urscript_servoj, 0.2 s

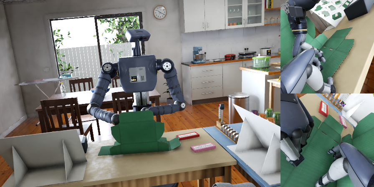R joints 34 22 -52 83 67 -63 -50, 482 -23 14, 2 2 -100, 7 100 2, 65, tips 14 -10 124, 14 96 126, 7 45 63, -10 43 56, -22 42 51. L joints 0 17 -59 111 -26 -52 45, 363 -46 7, 27 -14 -95, -85 43 -30, 31, tips 17 -15 107, 16 -78 107, 6 -44 74, -10 -40 66, -21 -39 59. Torso joints 750. Base. Camera 1851 113 659, -98 -6 -21, -4 99 -9
servoj([0.6002, 0.3829, -0.9155, 1.4427, 1.1749, -1.1019, -0.8763]) # right
rq_move(82) # right
set_thumb([0.014, -0.010, 0.124]) # right
set_index([0.014, 0.096, 0.126]) # right
set_middle([0.007, 0.045, 0.063]) # right
set_ring([-0.010, 0.043, 0.056]) # right
set_little([-0.022, 0.042, 0.051]) # right
servoj([-0.0081, 0.3031, -1.0224, 1.9329, -0.4610, -0.9093, 0.7857]) # left
rq_move(172) # left
set_thumb([0.017, -0.015, 0.107]) # left
set_index([0.016, -0.078, 0.107]) # left
set_middle([0.006, -0.044, 0.074]) # left
set_ring([-0.010, -0.040, 0.066]) # left
set_little([-0.021, -0.039, 0.059]) # left
set_torso([0.750])
set_base([0.000, 0.000, 0.0000])

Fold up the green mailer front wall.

servoj([0.5927, 0.3702, -0.9234, 1.3898, 1.1802, -1.0914, -0.9110]) # right
rq_move(123) # right
set_thumb([0.015, 0.002, 0.127]) # right
set_index([0.015, 0.091, 0.127]) # right
set_little([-0.021, 0.042, 0.051]) # right
servoj([-0.0741, 0.3223, -0.9953, 1.8998, -0.6926, -0.7232, 0.9376]) # left
rq_move(177) # left
set_thumb([0.015, -0.016, 0.106]) # left
set_index([0.015, -0.078, 0.107]) # left
set_middle([0.006, -0.044, 0.075]) # left
set_ring([-0.010, -0.040, 0.067]) # left
set_torso([0.749])
set_base([0.000, 0.000, 0.0002])
